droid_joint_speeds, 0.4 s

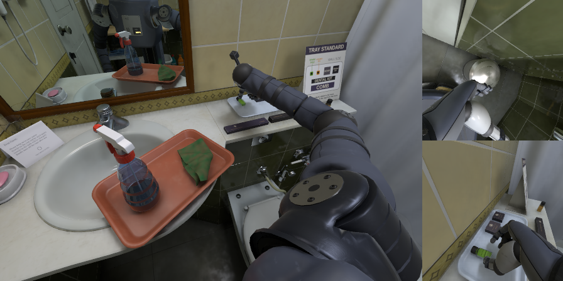R joints 38 72 -28 83 29 -86 120, 535 -680 878, 50 -18 -85, -33 -94 0, 19, tips 15 23 124, 16 70 126, 6 43 74, -10 40 66, -22 39 60. L joints -37 39 -27 92 75 9 89, 260 243 483, 69 -70 -20, -22 -46 86, 96, tips 15 12 123, 21 -106 124, 4 -106 125, -13 -107 122, -28 -104 102. Torso joints 569. Base. Head -44 43. Camera 110 -58 1286, 53 -51 -68, -69 -72 0

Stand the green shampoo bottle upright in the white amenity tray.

[0.12, -0.16, -0.18, -0.24, -0.10, 0.14, 0.03, 0.87, -0.001, 0.012, -0.001, -0.002, -0.014, 0.000, 0.000, 0.000, 0.000, 0.000, 0.000, 0.000, 0.000, 0.000, 0.000, -0.01, 0.00, 0.01, 0.01, 0.00, 0.00, 0.00, 0.00, 0.000, 0.000, 0.000, 0.000, 0.000, 0.000, 0.000, 0.000, 0.000, 0.000, 0.000, 0.000, 0.000, 0.000, 0.000, -0.001, 0.000, 0.000, 0.000, 0.00, 0.00]
